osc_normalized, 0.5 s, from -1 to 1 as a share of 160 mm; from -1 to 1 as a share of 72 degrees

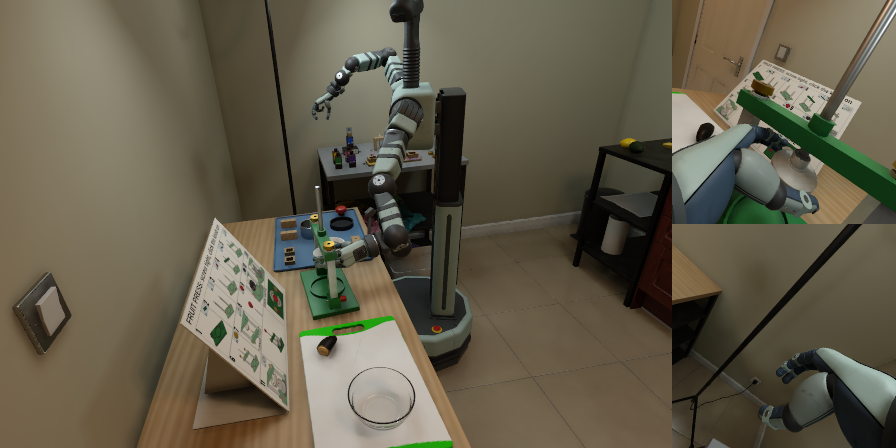R 466 -234 1153, 5 10 -99, 98 16 7, 40, tips 12 13 104, 20 66 105, 6 66 105, -8 34 55. L 293 722 976, 93 -28 -25, -29 -96 0, 69, tips 13 2 104, 20 -79 106, 5 -80 105, -8 -34 56. Base. Camera 78 1620 1529, 17 -88 -45, -99 -16 -7

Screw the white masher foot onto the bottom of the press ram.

[0.000, 0.000, 0.000, 0.000, 0.000, 0.000, 0.01, 0.000, 0.000, 0.000, 0.000, 0.000, 0.000, 0.000, 0.000, 0.000, 0.000, 0.000, 0.000, 0.001, -0.010, -0.003, -0.003, 0.007, 0.007, -0.48, 0.001, -0.032, 0.000, 0.000, 0.026, 0.000, 0.000, 0.025, 0.000, 0.000, 0.000, 0.000, 0.000, 0.000, 0.000]
